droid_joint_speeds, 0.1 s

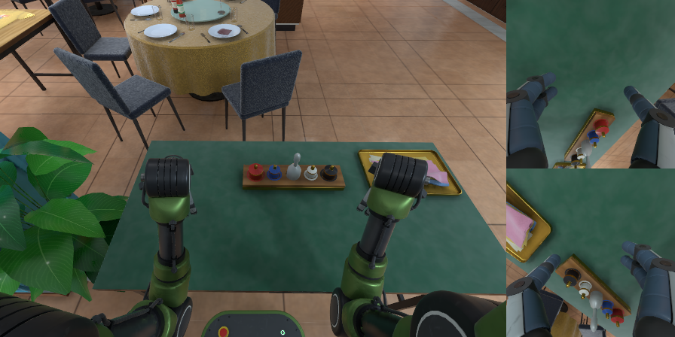R joints 12 7 142 -19 -103 -167, 448 -345 162, 11 -8 -99, -78 61 -14, 89, tips 0 -54 146, 12 53 147, -12 52 147. L joints -13 6 144 -25 -106 -164, 451 194 167, 12 5 -99, 93 35 13, 99, tips 0 59 146, 12 -57 146, -12 -57 147. Torso joints 528. Base. Head 0 52. Camera 108 -1 727, 61 0 -79, 0 -100 0

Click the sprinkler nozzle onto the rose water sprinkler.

done
